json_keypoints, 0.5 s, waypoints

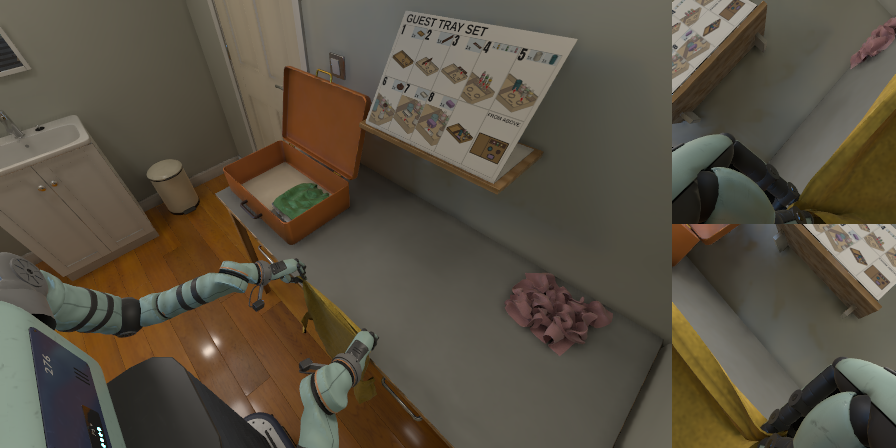R 506 -122 102, 42 8 -90, 89 15 43, 0, tips 13 30 104, 18 39 104, 4 37 104. L 506 144 101, 41 -7 -91, -89 16 -42, 0, tips 15 -30 104, 18 -43 106, 4 -39 104. Base. Camera 285 -332 836, 42 55 -72, 75 -66 -7
{"right": {"points": [455.8, -130.7, 210.8, 497.3, -123.2, 98.0, 515.2, -120.1, 106.5], "thumb": [12.7, 29.9, 103.5], "index": [18.1, 39.0, 104.5], "middle": [3.7, 37.0, 104.3]}, "left": {"points": [456.4, 152.6, 209.9, 497.1, 145.3, 96.9, 515.0, 142.1, 105.3], "thumb": [15.4, -30.4, 104.2], "index": [18.1, -42.8, 105.7], "middle": [3.7, -39.2, 104.3]}, "base": [0.0, 0.0, 0.000]}

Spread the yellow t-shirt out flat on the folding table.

{"right": {"points": [455.7, -130.8, 211.0, 497.1, -123.4, 98.2, 515.0, -120.3, 106.7], "thumb": [17.8, 66.1, 82.2], "index": [12.9, 13.4, 87.2], "middle": [4.9, 24.7, 95.8]}, "left": {"points": [456.3, 152.8, 210.1, 496.9, 145.6, 97.0, 514.8, 142.4, 105.4], "thumb": [19.3, -68.0, 80.6], "index": [13.9, -13.8, 87.7], "middle": [4.6, -27.8, 97.3]}, "base": [-0.1, 0.0, 0.000]}
